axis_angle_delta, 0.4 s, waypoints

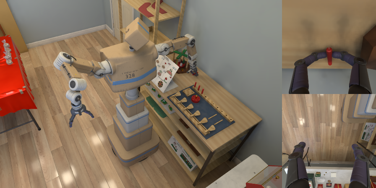R 288 -520 347, 0 0 -100, 0 100 0, 126, tips 0 -74 146, 0 74 147. L 15 756 3, -4 37 -93, -100 -10 0, 10, tips 0 15 130, 0 -12 130. Base. Camera 1151 -605 1417, -59 36 -72, 51 86 2

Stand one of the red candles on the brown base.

right position: 0.0 0.0 0.0; rotation: 0.62 -0.79 -0.02 0.1; index: 0.0 0.0 0.0
left position: -0.1 0.0 0.6; rotation: 0.22 0.08 -0.97 0.5; gripper: 0.0; thumb: 0.0 -0.1 -0.1; index: 0.0 0.3 -0.1
base: 0.0 0.0 0.0
